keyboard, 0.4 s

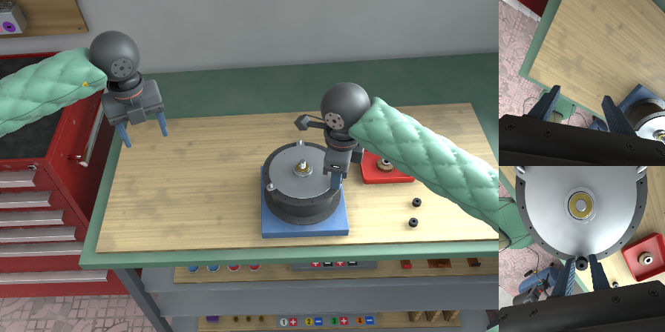R 126 772 585, 0 100 -1, 30 0 95, 25. L -280 681 657, 0 100 0, 94 0 33, 70. Camera 930, -6 77 63, 100 8 0

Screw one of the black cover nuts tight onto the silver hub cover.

R> q47
